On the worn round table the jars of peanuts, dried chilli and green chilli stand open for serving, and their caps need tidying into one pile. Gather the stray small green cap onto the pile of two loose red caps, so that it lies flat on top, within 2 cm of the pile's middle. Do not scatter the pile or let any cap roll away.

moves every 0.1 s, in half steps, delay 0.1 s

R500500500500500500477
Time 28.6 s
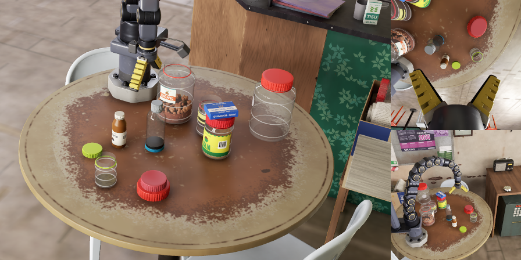C534 R483700606500600499463499407088e478620645

R491506503500496500500
R477512506500488500500
R457522511502480499500
R436536517502472499500
R425548521500470500500
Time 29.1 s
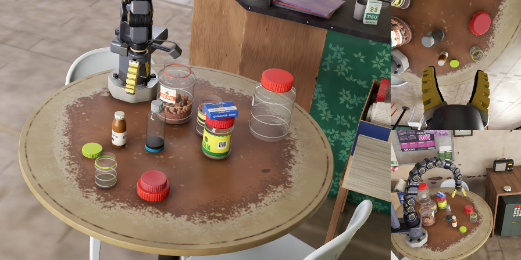C534 R478702608500600499471500404066e473621645

R421556523500476500500
R425566521500486500500
R432576518
R442584517
R454590513
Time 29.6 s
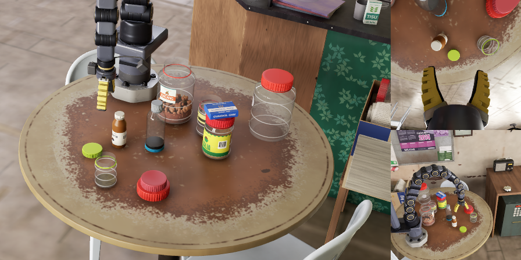C534 R456722614500600500488500401066e456630642

R465596509
R475598507
R486590507
R492576503
R496558501
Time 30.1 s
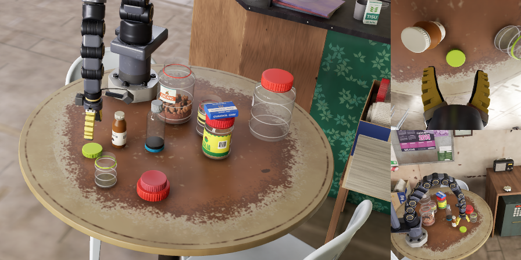C534 R448747616500600500488500401066e448649632

R499540503
R500522500
R499508498
hold
hold
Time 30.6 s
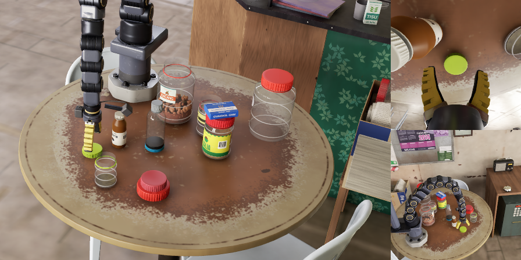C534 R448755616500600500488500401066e447658628

R500500500
R500508500
R498520501
R496528501
R498530501503500501489
R500524500
R500516500
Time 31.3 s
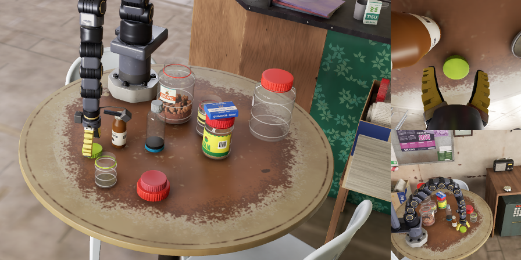C534 R447760616500600500488500401066e447663626

R500508500
hold
R499500498500500500469
hold
hold
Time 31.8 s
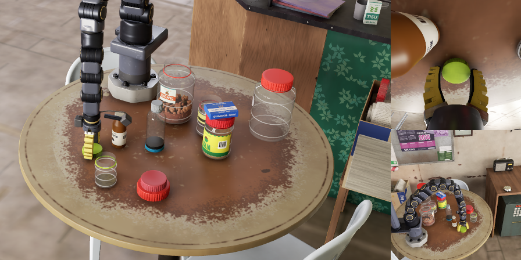C534 R447763616500600501488501401049e447665625

hold
hold
hold
R500486500
R501466497
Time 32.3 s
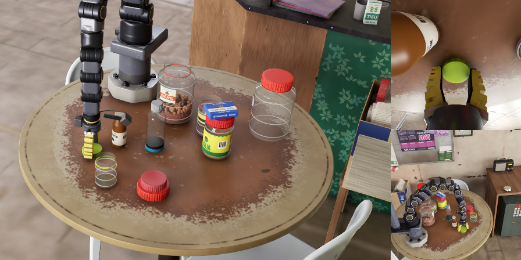C534 R447762616500600501488501401048e447665625

R505438490
R510418481
R520412467
R530414453500500500500
R543430442
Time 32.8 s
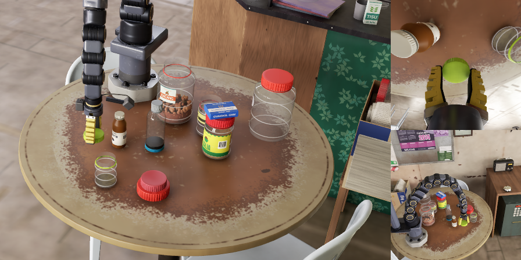C534 R450745612500600500488500401048e450650630

R556448433
R568470428
R574486428
R580504433
R582518440
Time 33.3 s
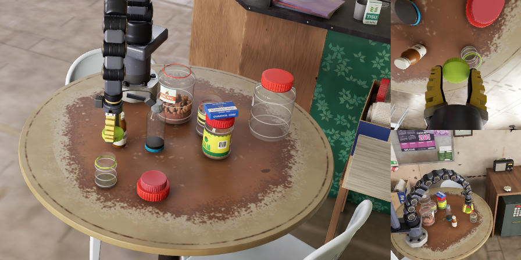C534 R466732593500600500488500401048e464645625

R583530446497500499500
R580540458
R569546468
R552548479
R532540488
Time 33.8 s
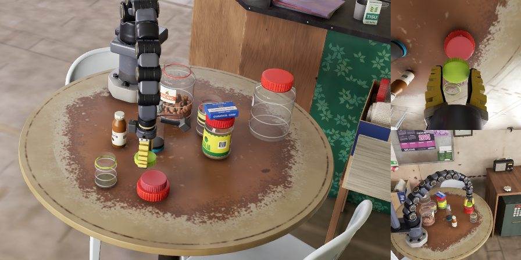C534 R487741580500600500488500401048e482658615

R515528495
R506514498
hold
hold
hold
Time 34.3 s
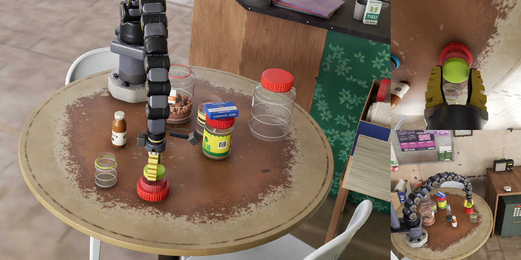C534 R492748579500600500488500401048e486664613

R498510501
R496518501
R498518501
R500514500501500502500
R501510502
hold
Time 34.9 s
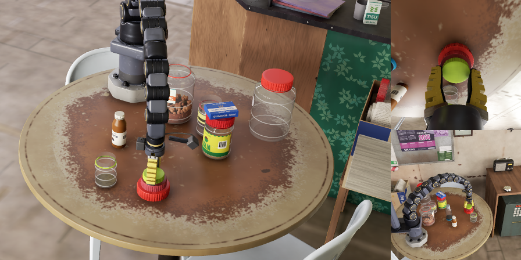C534 R492751579500600500488500401048e486666612

hold
R501500502500500500510
R501498502
R500498500
hold
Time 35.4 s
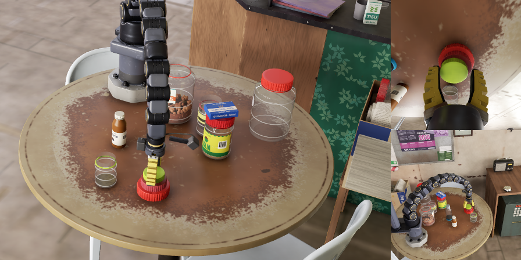C534 R492751579500600500488500401056e486666612

hold
hold
R498498501
hold
R500498500
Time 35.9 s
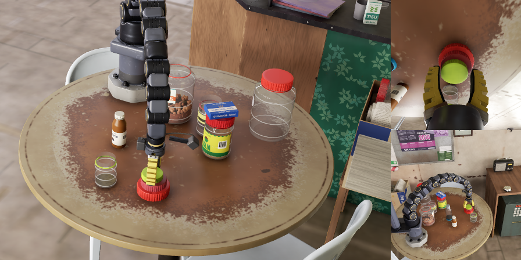C534 R492751579500600500488500401055e486666612

R500496500
R500488500
R500478500500500500533
R500460500
R500446500
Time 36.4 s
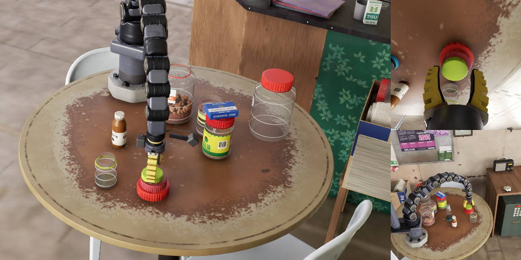C534 R492748579500600500488500401062e486664613

R501434497
R501432497
R500446500
R500464500
R500482500
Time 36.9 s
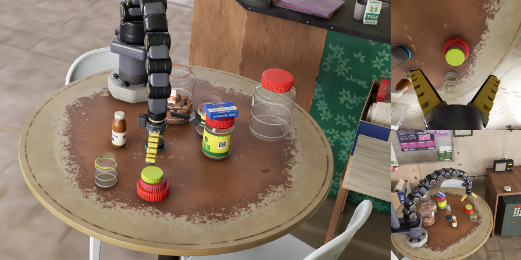C534 R492732579500600500488500401088e485652617

hold
hold
hold
R500500500
hold
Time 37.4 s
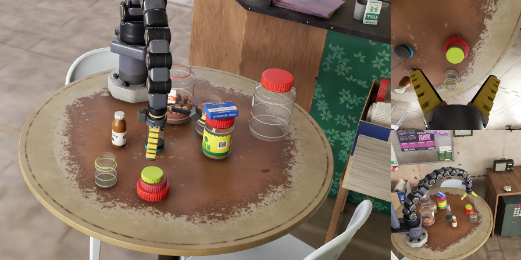C534 R492730579500600500488500401088e485651617

hold
hold
hold
hold
hold
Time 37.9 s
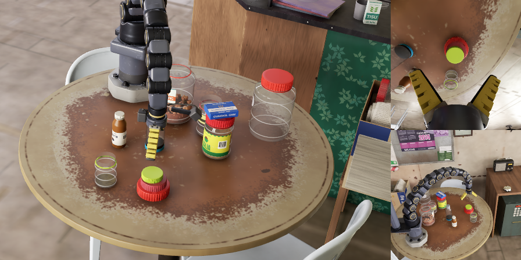C534 R492730579500600500488500401088e485651617

done
